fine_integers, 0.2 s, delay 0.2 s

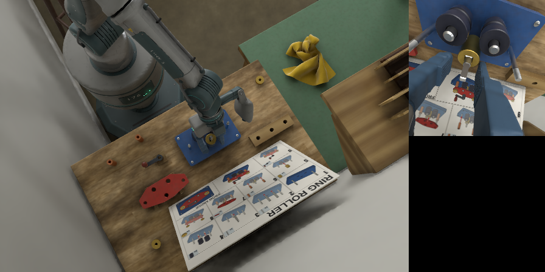R 520 144 77, 38 -1 -92, 3 100 0, 41. Camera 633 26 1033, -15 9 -98, 52 85 0
52031,14418,7729,366,27487,-129,4128

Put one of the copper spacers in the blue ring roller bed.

51151,12362,14819,476,27475,-155,4128
